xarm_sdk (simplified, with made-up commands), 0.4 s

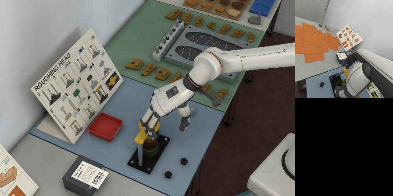R 451 338 261, -1 1 -100, 54 84 0, 84, tips 21 14 177, 34 118 178, 9 119 178, -14 58 93, -30 55 85. Base. Camera -92 1006 1350, 47 -49 -73, -72 -69 0
arm.set_servo_cartesian([450.9, 338.5, 261.2, 179.9, -0.4, 147.4])
arm.set_gripper_position(522)
arm.move_thumb(20.9, 13.6, 176.6)
arm.move_index(34.0, 118.4, 178.2)
arm.move_middle(9.0, 118.9, 178.1)
arm.move_ring(-13.9, 57.6, 93.2)
arm.move_little(-30.4, 55.5, 84.7)
base.move(0.0, 0.0, 0.0)

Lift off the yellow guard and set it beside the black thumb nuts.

arm.set_servo_cartesian([524.0, 321.4, 260.3, 179.8, -0.2, 123.1])
arm.move_thumb(20.9, 13.5, 176.6)
arm.move_index(34.0, 118.6, 178.2)
arm.move_ring(-13.9, 57.6, 93.4)
arm.move_little(-29.6, 55.9, 84.9)
base.move(-0.1, -0.1, 0.0)
